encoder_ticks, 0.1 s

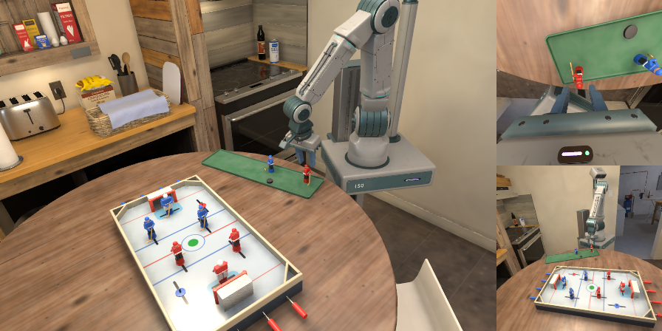R joints 15 9 -55 136 2 53 154, 147 -256 1051, -18 18 -97, -71 -70 0, 38. Torso joints 590. Base. Camera 1148 -494 1677, -85 3 -52, 8 99 -8
2216,2151,1419,3590,2067,2648,3797,38,590,0,0,2048

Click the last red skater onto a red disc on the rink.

2243,2200,1436,3602,2108,2607,3749,38,590,0,0,2048
